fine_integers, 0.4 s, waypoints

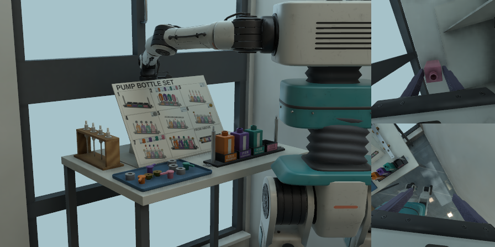R 315 -199 421, 0 0 -100, 0 -100 0, 128. L 528 554 66, 0 0 -100, -83 -56 0, 60. Base. Camera -1287 416 465, 98 0 -21, 0 -100 0
31532,-19888,42086,-31412,12,-3,12800,52838,55428,6571,27683,-14790,-56,6015,0,0,0

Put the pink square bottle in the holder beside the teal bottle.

31532,-19890,42086,-31411,12,-3,12800,52832,55425,7120,27661,-14836,-56,3718,-9,7,3
